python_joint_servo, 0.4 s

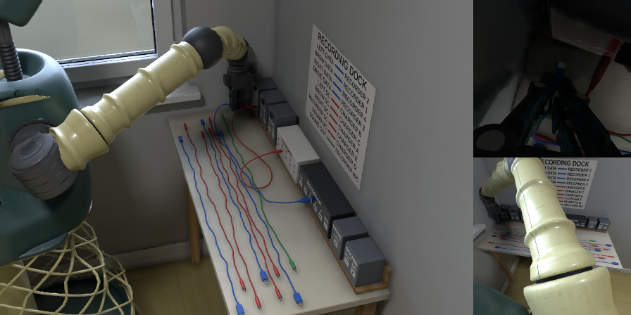R joints 111 -15 47 63 -44 -62 63, 793 298 807, 0 1 -100, -9 -100 -1, 11. Torso joints 534. Base. Camera 76 -1419 1904, 31 75 -59, 92 -38 0
arm.servo_j([1.944, -0.261, 0.828, 1.105, -0.775, -1.078, 1.099])
arm.gripper.move(0.011)
torso.move(0.534)
base.move(0.000, 0.000, 0.000)

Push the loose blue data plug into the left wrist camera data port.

arm.servo_j([1.937, -0.263, 0.838, 1.053, -0.765, -1.119, 1.112])
arm.gripper.move(0.000)
torso.move(0.535)
